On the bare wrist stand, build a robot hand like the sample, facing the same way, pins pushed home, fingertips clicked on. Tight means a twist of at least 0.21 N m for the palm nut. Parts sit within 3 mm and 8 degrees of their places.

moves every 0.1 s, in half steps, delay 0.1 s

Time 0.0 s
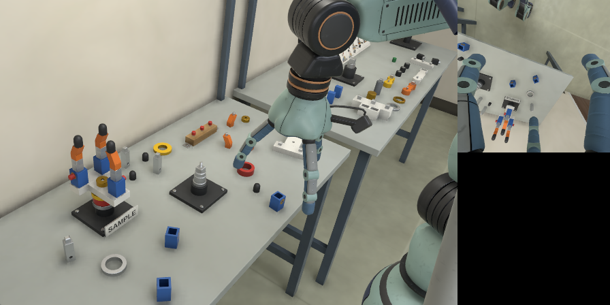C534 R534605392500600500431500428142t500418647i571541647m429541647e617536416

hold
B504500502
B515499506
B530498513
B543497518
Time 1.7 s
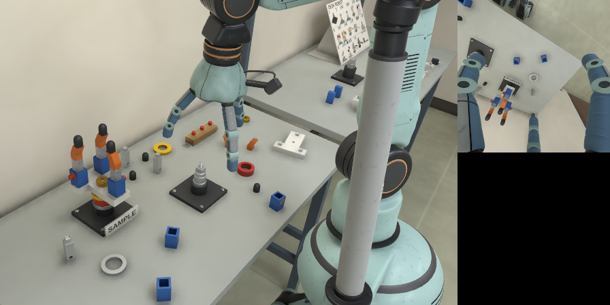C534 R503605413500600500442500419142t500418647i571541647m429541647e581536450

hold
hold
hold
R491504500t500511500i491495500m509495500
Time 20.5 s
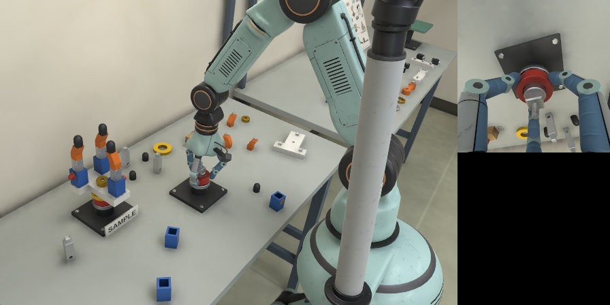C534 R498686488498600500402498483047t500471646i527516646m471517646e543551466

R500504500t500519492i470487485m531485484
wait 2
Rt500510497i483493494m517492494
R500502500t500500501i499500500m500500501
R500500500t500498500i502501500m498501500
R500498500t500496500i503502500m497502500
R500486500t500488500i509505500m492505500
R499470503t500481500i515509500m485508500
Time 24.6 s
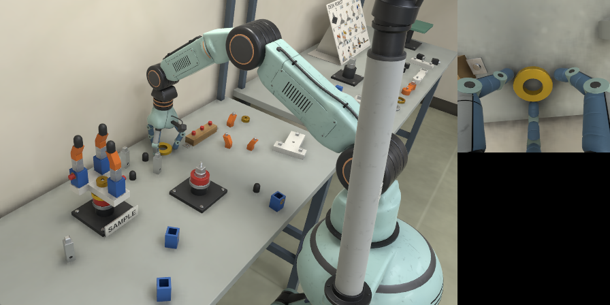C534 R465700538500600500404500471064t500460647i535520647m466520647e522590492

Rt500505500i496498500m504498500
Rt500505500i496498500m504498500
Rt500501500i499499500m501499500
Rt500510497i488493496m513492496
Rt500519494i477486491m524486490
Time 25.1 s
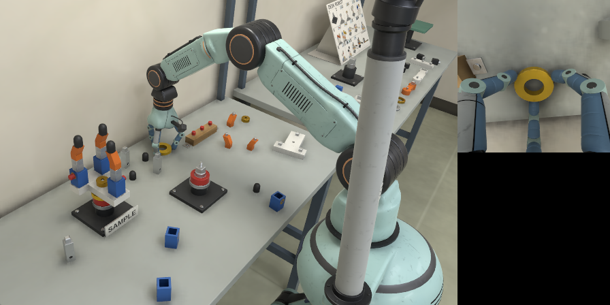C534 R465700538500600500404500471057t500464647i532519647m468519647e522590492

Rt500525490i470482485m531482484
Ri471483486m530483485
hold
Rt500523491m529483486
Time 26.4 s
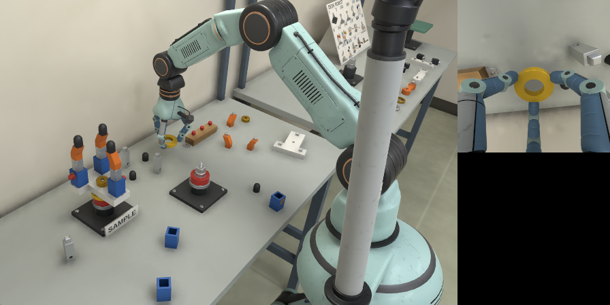C534 R471685527500600501404500473053t500466646i530518646m470517646e528575486

R559448409499508498500
R560446408499508498500
R560446408499506498500
R557450414497506499500
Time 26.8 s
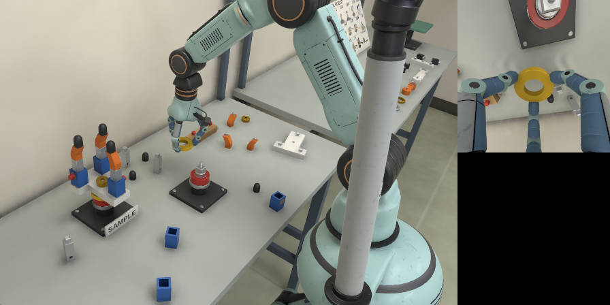C534 R485673508499600501402500479053t500466646i530518646m470517646e540556473

R551456420497506499500
R545476430498506496500
R538498442
R522524464
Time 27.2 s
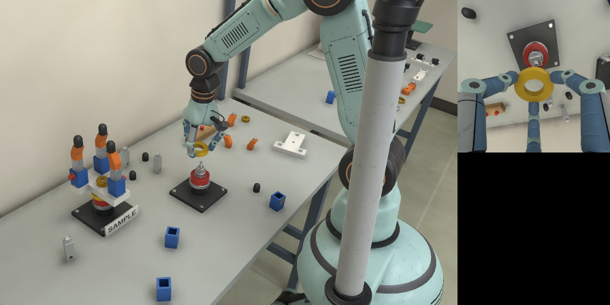C534 R496666492500600501401500483053t500466646i530518646m470517646e552545462

R511540486
R503540496
R500528500498500501500i472482486m530484486
R500516500
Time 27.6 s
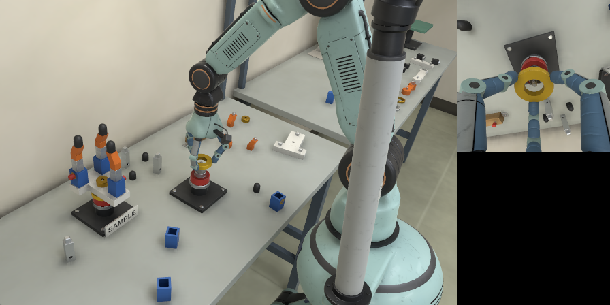C534 R498673488501600500401501483053t500466646i530518646m470517646e551546462

R500504500
hold
hold
R500506500
R500512500503500501500
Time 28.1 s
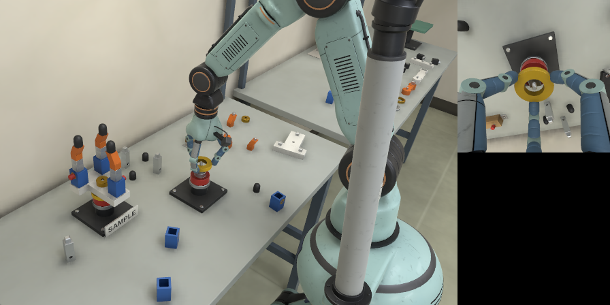C534 R498674488500600500401500483053t500466646i530518646m471518646e550547463

R500518500
R499522498
hold
R500504500
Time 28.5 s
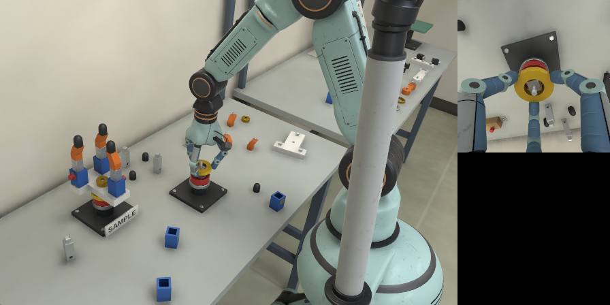C534 R498677488500600501401500483053t500466646i530518646m471518646e548548464

hold
hold
hold
R498504501
R498506501
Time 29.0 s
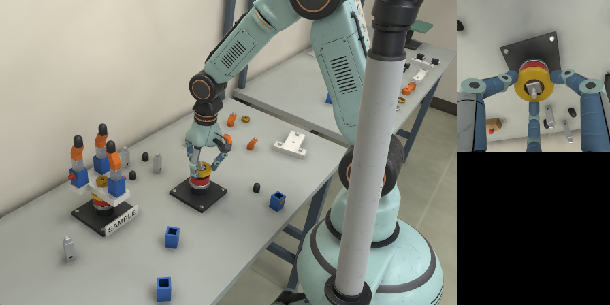C534 R498679488500600501401500483053t500466646i530518646m471518646e547548464

R500508500
R500508500
R500510500
R500510500
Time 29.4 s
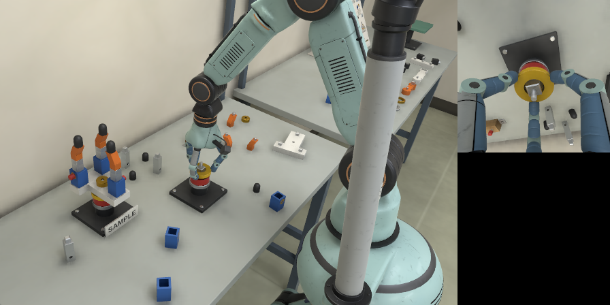C534 R498680488500600501401500483053t500466646i530518646m471518646e546549464

R500508500
R500506500
R500504500
hold
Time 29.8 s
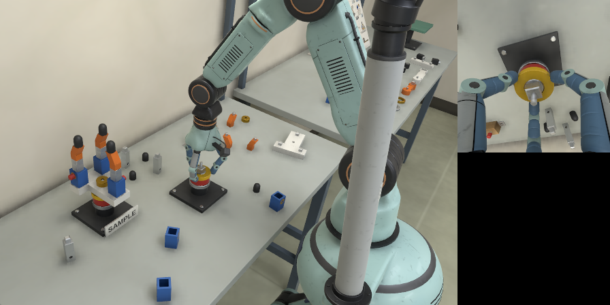C534 R498682488500600501401500483053t500466646i530518646m471518646e545550465

hold
Rt500512497i485491495m515491495
R500502500t500501500i499500500m501500500
R500500500t500498500i502501500m498501500
R500498500t500496500i503502500m497502500
R500484500t500490500i509505500m491505500
R504468503t500484500i513507500m487507500
R522460509t500488500i510505500m490505500
R546462519t500494500
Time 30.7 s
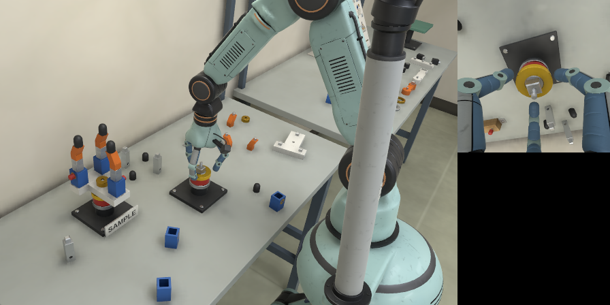C534 R498678488500600501401500483072t500456646i538522646m462522646e548548464

R576484533
R600508545
R610520551499502498500
R612520555
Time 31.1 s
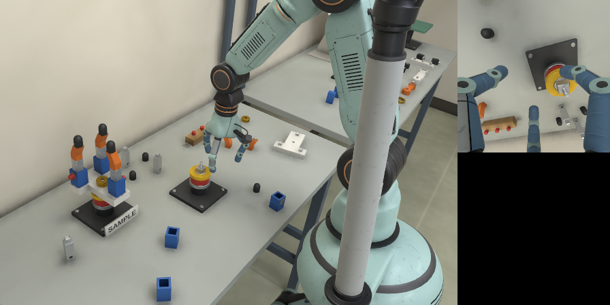C534 R513675495499600500401499483084t500450646i543525646m457525646e557544463

R610522560
R607522568
R600522579
R592522585502502499500
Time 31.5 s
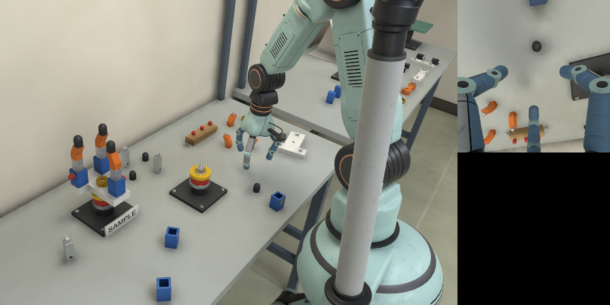C534 R537679509499600500401499484084t500450646i543525646m457525646e563543469

R586522593
R579520601
R570520601501502497500
R563520596
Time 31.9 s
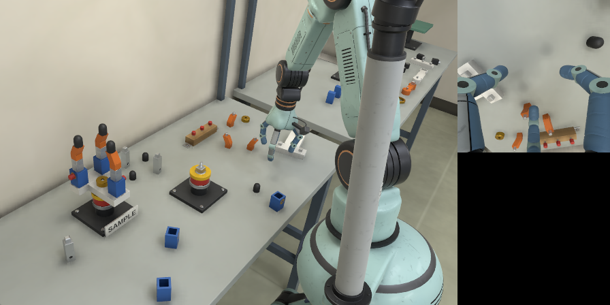C534 R555684528499600500401499485084t500450646i543525646m457525646e566548482

R556518586
R549514576
R536516560
R527522544
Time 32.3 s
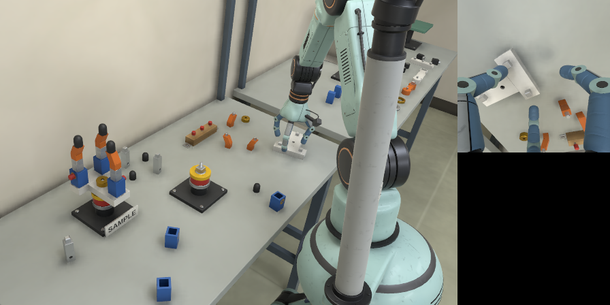C534 R567687547499600499401499486084t500450646i543525646m457525646e571555495

R516526526
R506524511
R501516502
hold
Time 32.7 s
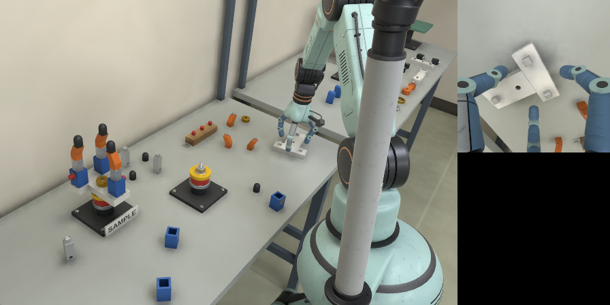C534 R571692554500600500401500486084t500450646i543525646m457525646e572560501

hold
hold
R497514499t500503500i496498500m504498500
R496526500500502500500t500515498i482490497m518489497
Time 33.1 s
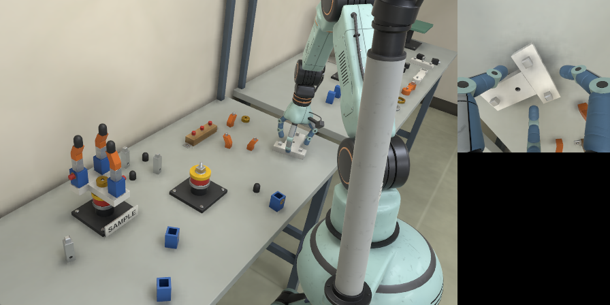C534 R571693554500600500401500486084t500450646i543525646m457525646e572560502

R497528499t500504500i495497500m505497500
R500524500t500518497i479488495m520488495
Rt500496501i506503501m494504501
R500504500i506504501
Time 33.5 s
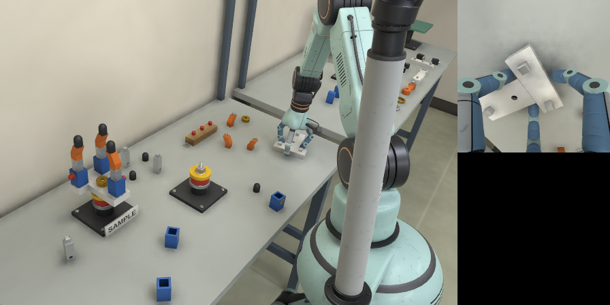C534 R571699553500600500401500486056t500462645i529517644m470518645e571564505

Rt500492501i511506502m490505502
Rt500496501m494503501
Rt500505500i496498500m503498500
Rt500505500i496498500m504497500
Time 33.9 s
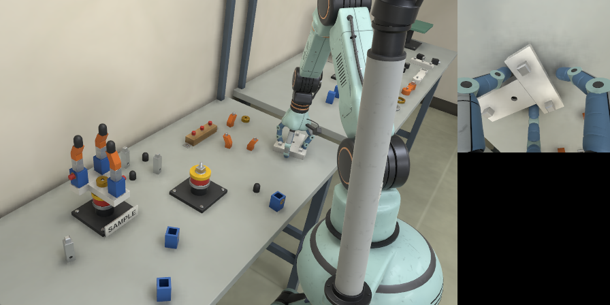C534 R571699553500600500401500487075t500455647i539522646m461523647e571564505

Rt500505500
Rt500505500i496498500m504497500
Rt500505500i496498500m504498500
Rt500501500i496498500m504498500
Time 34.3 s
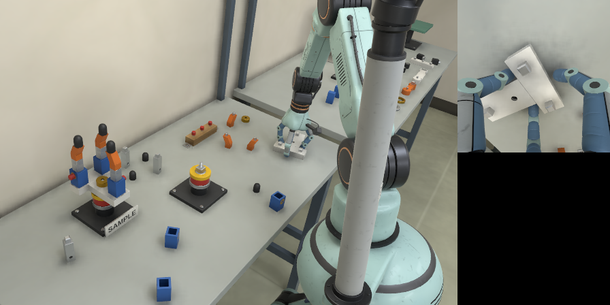C534 R571699553500600500401500487064t500460647i535520646m465520647e571564505

Rt500499500i496498500m504498500
Rt500498500i496498500m499500500
Ri496498500m499500500
Ri496498500
Rt500508499i493495498m510495498
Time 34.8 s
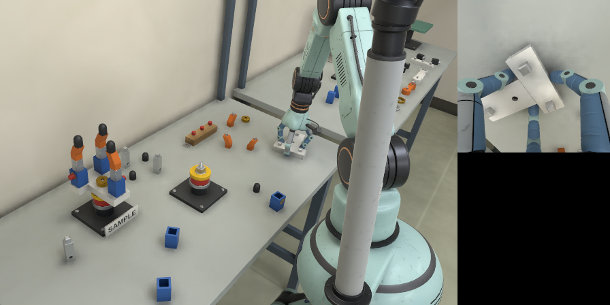C534 R571699553500600500401500487059t500461647i529517646m467519647e571564505

Rt500521494i478487490m526485490
Rt500532487i466480479m538478479
Rt500533485i463479476m539477476
hold
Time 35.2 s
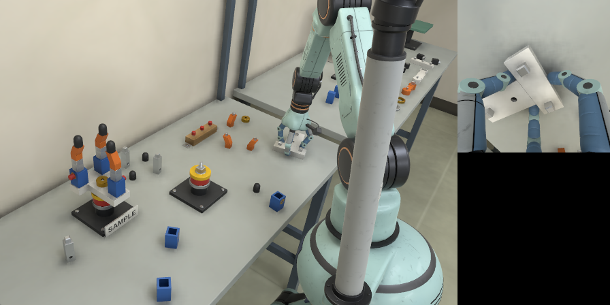C534 R571699553500600500401500487052t500464646i526515645m470518646e571564505

Rm538476476
hold
hold
R500478500
R496456497
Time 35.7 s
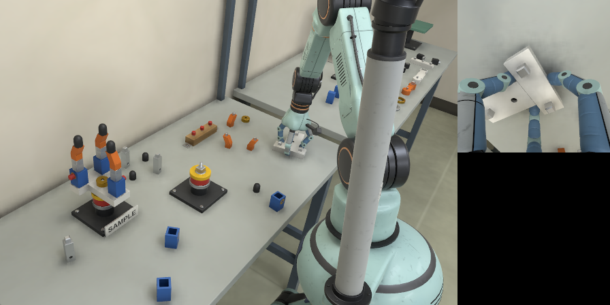C534 R571699553500600500401500487051t500465646i526515645m470519646e571564505

R484440486500504500500
R465432475500512500500
R436442454500534500500
R412458435500554500500
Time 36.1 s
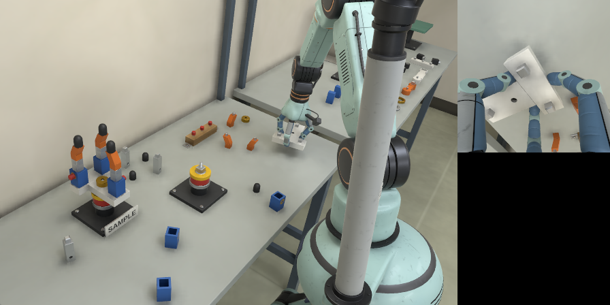C534 R567687551500600500400500491051t500465646i525515645m470519646e571556497

R400468425500566500500
R398470425498572501500
R398470425498574501500
R398470425498574501500
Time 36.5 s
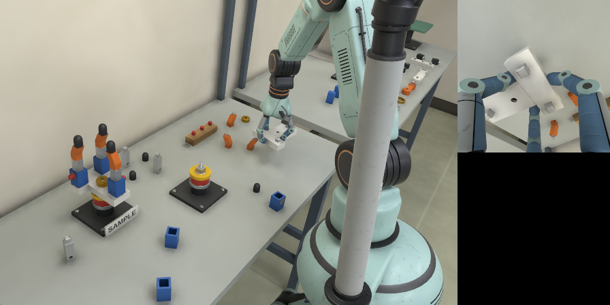C534 R546679535500600501407500537051t500465646i525515645m470519646e564549483

R398470425499574503500i464481477m537475476
R398468425501574502500
R398468425500574500500
R399470426498574501500
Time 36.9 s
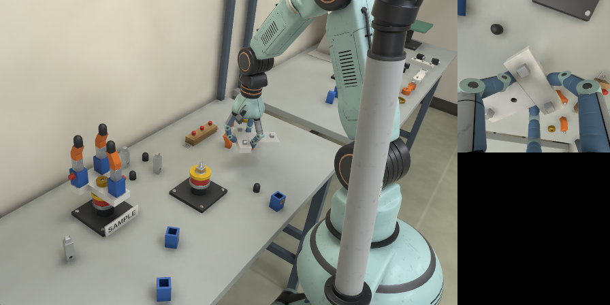C534 R525673519500600501441499581051t500465646i525516645m470518646e559545471

R400472428499572503500
R407472433499566503500
R417476440498552501500
R428482447498536501500
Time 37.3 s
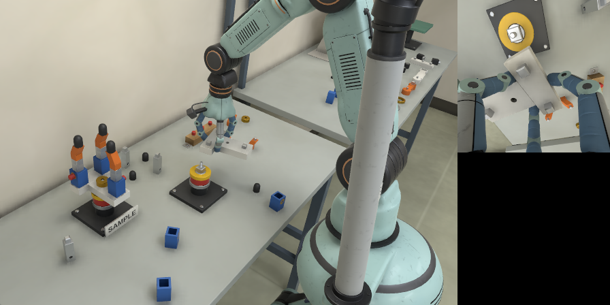C534 R506667505501600501484499599051t500465646i525516645m470518646e555545465

R443498460498522501500
R458514472499510503500
R477524485
R491524496
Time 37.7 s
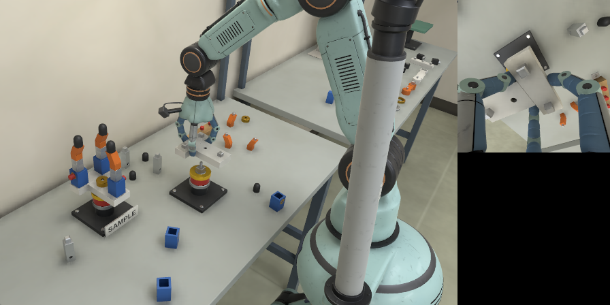C534 R491666494501600501509499600051t500465646i525516645m470518646e550547463

R499516498
hold
hold
hold
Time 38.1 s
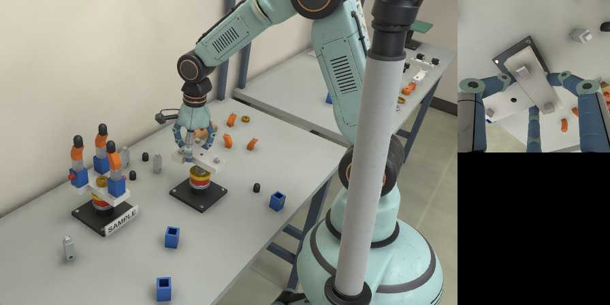C534 R490669493500600501509499600051t500465646i525516645m470518646e548548464

R500504500498498496500
R500510500498496496500
R500516500
R500518500499498498500
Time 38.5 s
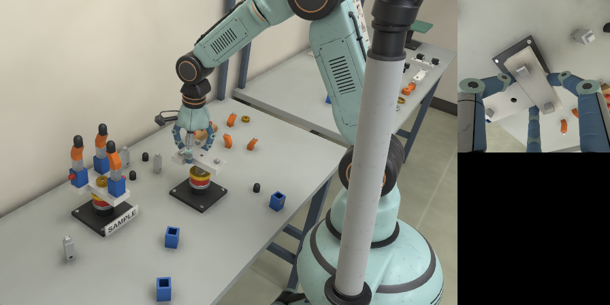C534 R490670493501600500508500600051t500465646i525516645m470518646e547549464

R500516500
R500514500
hold
hold
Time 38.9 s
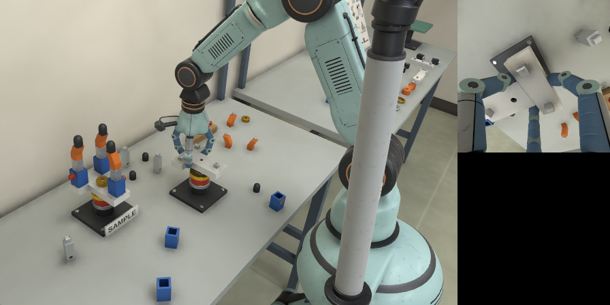C534 R490675493502600500507500600051t500465646i525516645m470518646e544550466

hold
R500502500
R500506500
R500510500
R500510500
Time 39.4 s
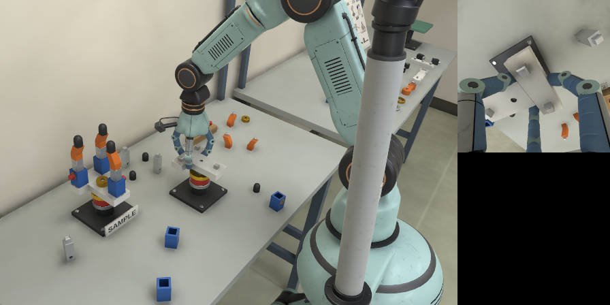C534 R490675493502600500507500600051t500465646i525516645m470518646e544551466

R501510502
R501508502i465480478m538475475
R500510500
R500510500
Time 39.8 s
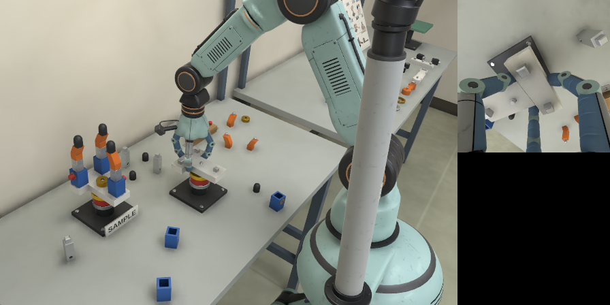C534 R490678493502600500507500600051t500465646i524516645m469518646e543552467

R500508500
hold
hold
Rt500516495i481489492m522486491
R500502500t500500501i499500500m501500500
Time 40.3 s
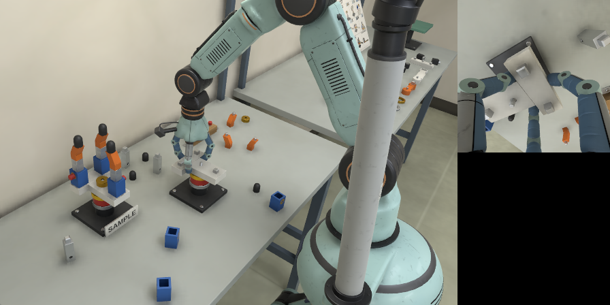C534 R490679493502600499507500600051t500465646i525516645m469518646e542552467

R500500500t500498500i502501500m498501500
R500496500t500496500i503502500m497502500
R500486500t500490499i512507500m492505500
R501470502t500489500i515508500m491505500
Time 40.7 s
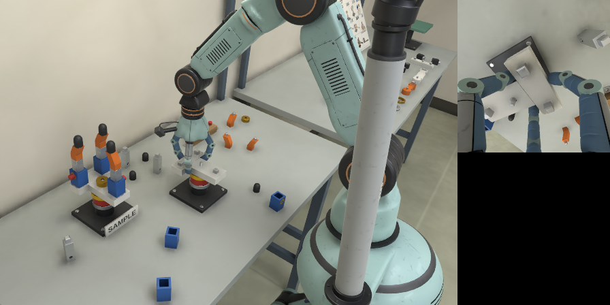C534 R490679493502600499507500600056t500462646i527517646m467519646e542552467

R506452512t500494500i511505500m493504500
R513444529500496500500i505502500m498501500
R525466561500480500500i501500501
R537494589500462500500t500501501
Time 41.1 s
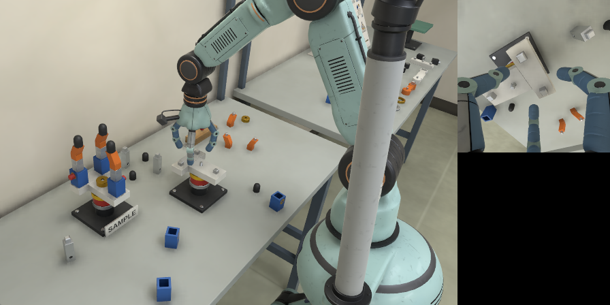C534 R491671495502600500506500600078t500453646i539523646m459524646e547549465

R545510608500440500500
R548516610500422500500
R548518610500414500500
R548518610502414499500
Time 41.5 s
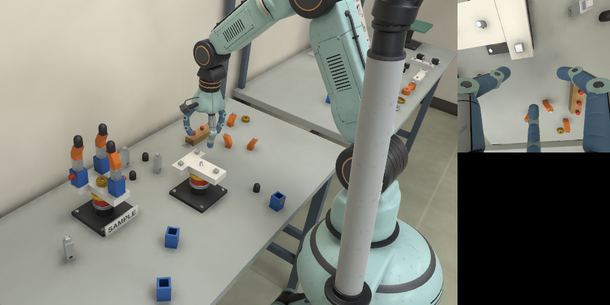C534 R499669515501600500471501596077t500454647i540523647m460523646e549551474

R549518612502412499500
R549518612500412500500
R549518612500414500500
R549520612503414501500
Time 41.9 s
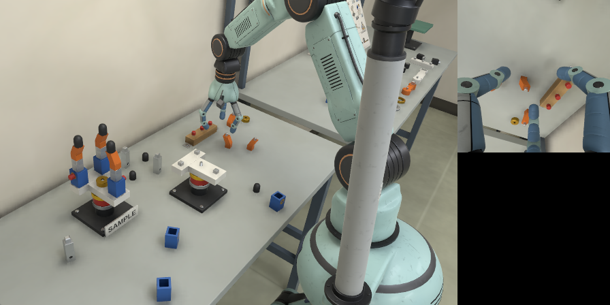C534 R510674542501600500415501552077t500454647i540523647m460523646e550557486

R546518611503414501500
R548518610502412499500
R546518611502414499500
R546518611500414500500
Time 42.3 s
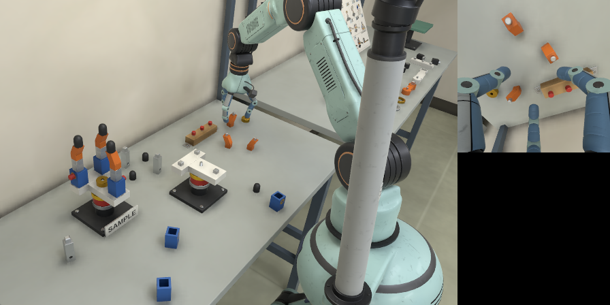C534 R521678566500600500401500490077t500454647i540523647m460523646e553568501

R544518603500424500500
R540520594502434499500
R532528580503454501500
R525538561503472501500
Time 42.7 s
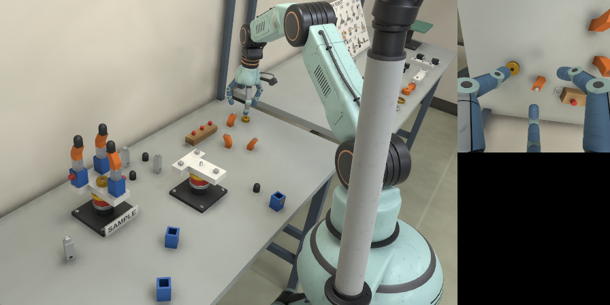C534 R530681589500600499422500437077t500454647i540523647m460523646e557583515

R514546536502488499500
R506548515502496499500
R501540506
R501528502
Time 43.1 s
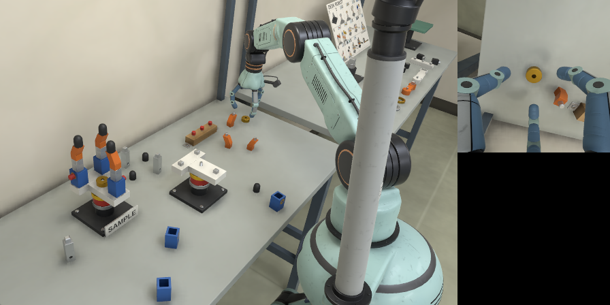C534 R534691598500600499431500427077t500454647i540523647m460523646e558595522

R500516500
hold
hold
hold
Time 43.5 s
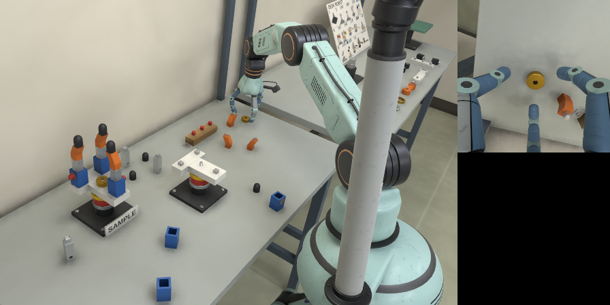C534 R534695598500600500431500427077t500454647i540523647m460523646e558597522

R497504499t500512500i490494500m510494500
R496506497
R496508497t500513500i490494500m510494500
R497508499m509495500
